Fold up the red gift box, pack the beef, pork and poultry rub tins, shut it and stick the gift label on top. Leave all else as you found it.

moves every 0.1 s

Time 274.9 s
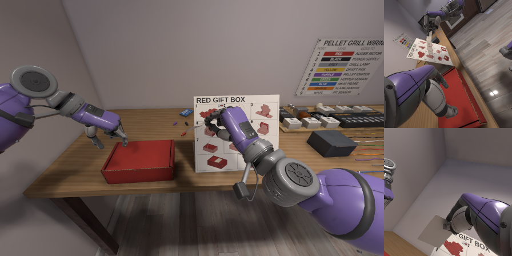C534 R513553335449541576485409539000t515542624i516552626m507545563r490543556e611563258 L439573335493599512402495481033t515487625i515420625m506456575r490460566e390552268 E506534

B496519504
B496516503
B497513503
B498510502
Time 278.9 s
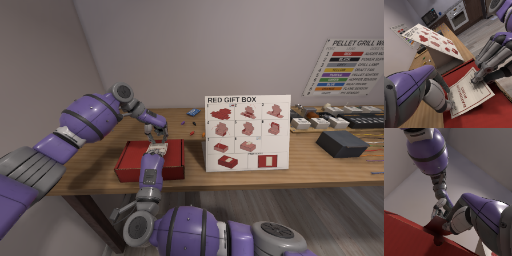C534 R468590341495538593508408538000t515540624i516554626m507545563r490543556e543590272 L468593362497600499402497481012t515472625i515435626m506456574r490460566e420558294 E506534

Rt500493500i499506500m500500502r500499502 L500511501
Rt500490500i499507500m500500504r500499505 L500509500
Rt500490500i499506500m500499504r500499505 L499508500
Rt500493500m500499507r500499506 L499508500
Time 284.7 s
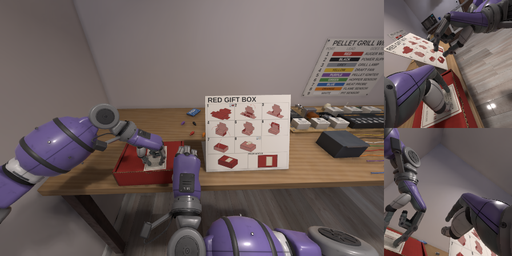C534 R494577327495537593508408538007t515531625i515562626m506544574r490540566e570588269 L469595335502600501402502481013t509473624i515434625m506456574r490460566e402566276 E506534

L500504497t506502501
L499503505t507501501
L499503512t507501501
L499503518t505500501
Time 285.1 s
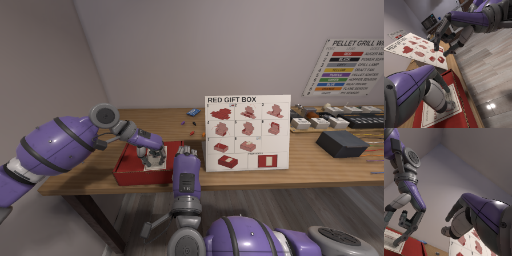C534 R494577327495537593508408538007t515531625i515562626m506544574r490540566e570588270 L469595337502600500402502481014t518474625i515434625m506456574r490460566e403566278 E506534

L498503522
L498503524
L498504525t496500500
L498504526t495500500
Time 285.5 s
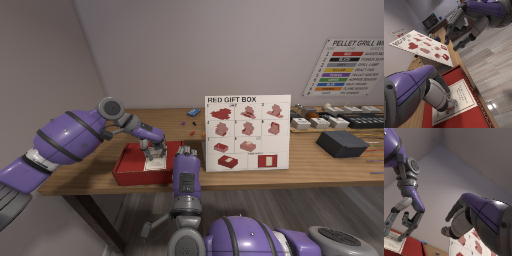C534 R494577327495537593508408538007t515531625i515562626m506544574r490540566e570589270 L468595346502600500402502481012t521473625i515434625m506456574r490460566e408565283 E506534

L498505526t493500500
L498505524t492501500
R500501501 L498505521t492501500
L498506518
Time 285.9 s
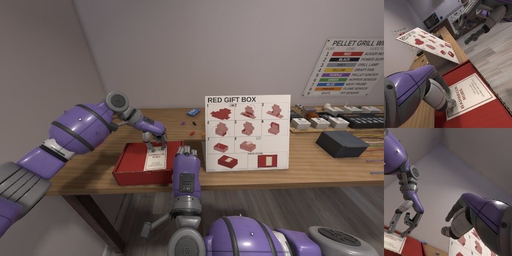C534 R494577327495537593508408538007t515531625i515562626m506544574r490540566e570589270 L468595356502600499402502481010t518471625i515435625m506456574r490460566e415563289 E506534

L499506514t493502500
L499507509
L499506504t492503500
L499499502
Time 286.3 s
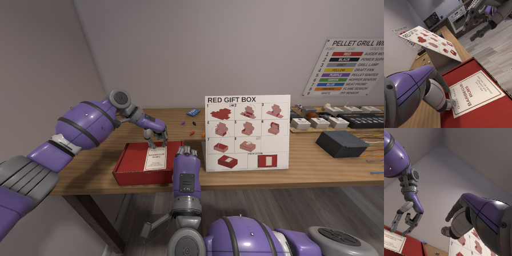C534 R494577327495537593508408538007t515531625i515562626m506544574r490540566e570589270 L468595359502600500402502481010t517471624i515435625m506456574r490460566e418562291 E506534

L499492501t492503500
L500491500t496502500
L500495499t503499500
Lt505499500
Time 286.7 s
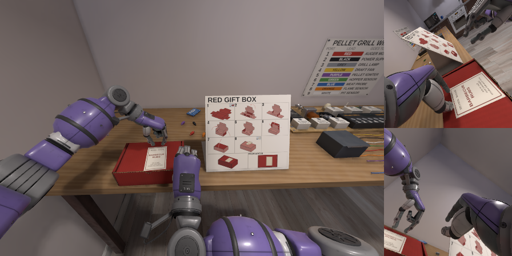C534 R494577327495537593508408538007t515531625i515562626m506544574r490540566e571588269 L468592359502600500402502481013t510473624i515435625m506456574r490460566e417561291 E506534

Lt505499500
R500499500t500498500i500502500 L500498500t503501500i500498500
R501491500t500493500i499508500 L499489499t501507500i500492500
R502482500t500488500i499513500 L496478498t500513500i500487500
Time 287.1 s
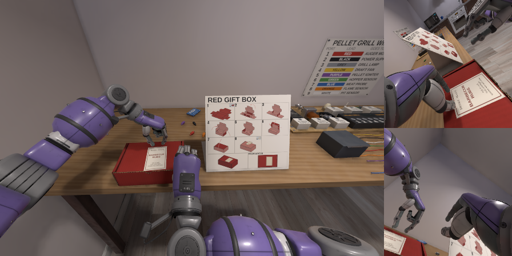C534 R494576327495537593508408538010t515529625i515564626m506544574r490540566e571588270 L467590359502600500402502481015t515474625i515432625m506456574r490460566e417560291 E506534

R503478500t500484500i499517500 L485471491t500517500i500483500
R503478500t500482500i500518500e501492507 L474469484t500518500i500482500
R502478500t500482500i500518500e501491508 L468470480t500518500i500482500
R503478500t500482500i500517500e500491508 L466470478t500518500i500484500
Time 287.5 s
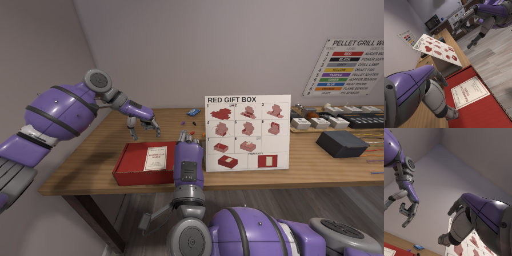C534 R496566327495538593508408538042t515508625i515586626m506544574r490540566e571585272 L458578353502600500402502481047t515496625i515410626m506456574r490460566e409556288 E506534

R503479500t500482499i500516499e499493507 L467472478t500517498i500485498e474486484
R503479500t501485498i501513498e499493507 L468473480
R501486500i501508498e499495504 L479482487
R501495500t500496499e499498502
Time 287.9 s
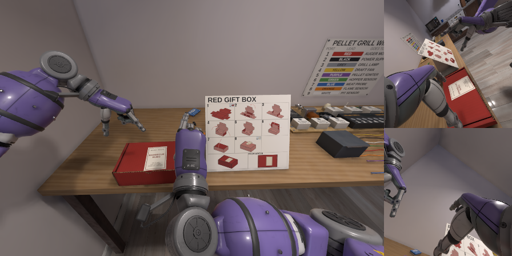C534 R497559327495538593508408538070t515489623i515604624m506544574r490540566e571582275 L446567345502600501402502481071t515512623i515395624m506456574r490460566e400551282 E506534

hold
hold
hold
hold
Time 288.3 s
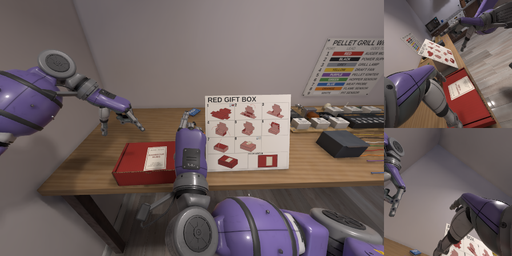C534 R497558327495538593508408538073t515487623i515606624m506544574r490540566e571582275 L446567345502600500402502481072t515512623i515395624m506456574r490460566e400551282 E506534

hold
hold
hold
hold
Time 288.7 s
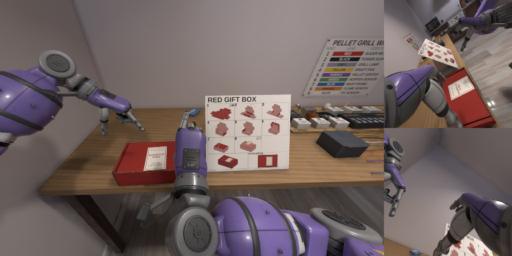C534 R497558327495538593508408538073t515487623i515606624m506544574r490540566e571582275 L446567345502600500402502481072t515512623i515395624m506456574r490460566e400551282 E506534

hold
hold
hold
hold
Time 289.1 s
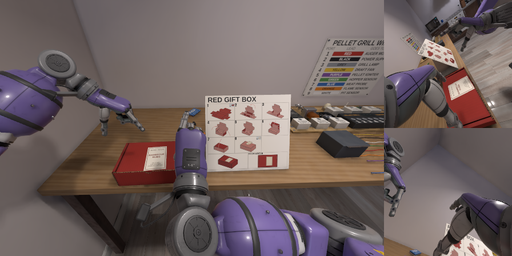C534 R497558327495538593508408538073t515487623i515606624m506544574r490540566e571582275 L446567345502600500402502481072t515512623i515395624m506456574r490460566e400551282 E506534

done
